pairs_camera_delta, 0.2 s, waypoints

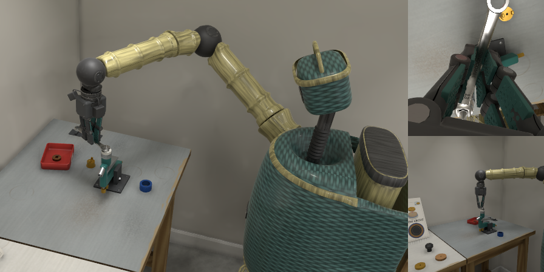R -371 -1 1474, -14 83 54, 67 -33 67, 13. Camera 1033, 13 -83 -54

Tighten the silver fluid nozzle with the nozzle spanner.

position x=+10 y=-3 z=+6 rotation rx=-1.0 ry=+7.8 rz=+4.4 grip=-13
